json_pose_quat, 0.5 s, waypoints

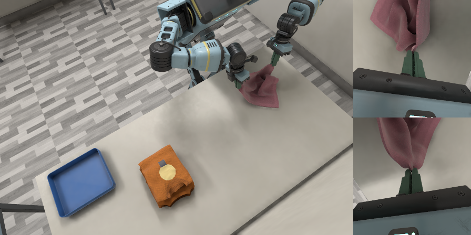R 505 -165 120, 23 13 -97, 97 -1 23, 3. L 499 77 114, 24 -19 -95, -94 21 -28, 2. Base. Camera 861 -688 999, -39 18 -90, 54 84 -7
{"right": {"position": [0.505, -0.165, 0.120], "rotation": [0.035, 0.701, 0.701, 0.126], "gripper": 0.003}, "left": {"position": [0.499, 0.077, 0.114], "rotation": [0.035, -0.610, 0.777, -0.151], "gripper": 0.002}, "base": [0.000, 0.000, 0.000]}

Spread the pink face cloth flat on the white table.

{"right": {"position": [0.532, -0.140, 0.175], "rotation": [0.071, 0.690, 0.700, 0.171], "gripper": 0.002}, "left": {"position": [0.532, 0.101, 0.176], "rotation": [0.076, -0.666, 0.720, -0.180], "gripper": 0.000}}
